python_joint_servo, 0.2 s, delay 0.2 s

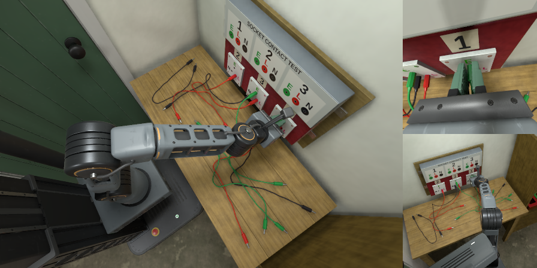R joints 23 13 106 -100 -19 -91, 608 -167 950, 86 -1 -50, -2 -100 0, 12. Torso joints 315. Base. Camera 294 -270 1541, 15 33 -93, 82 -56 -7
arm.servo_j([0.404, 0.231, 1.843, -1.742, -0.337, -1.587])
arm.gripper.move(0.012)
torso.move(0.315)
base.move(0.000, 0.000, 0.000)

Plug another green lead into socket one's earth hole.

arm.servo_j([0.404, 0.230, 1.844, -1.736, -0.337, -1.592])
arm.gripper.move(0.027)
base.move(0.000, 0.000, -0.001)
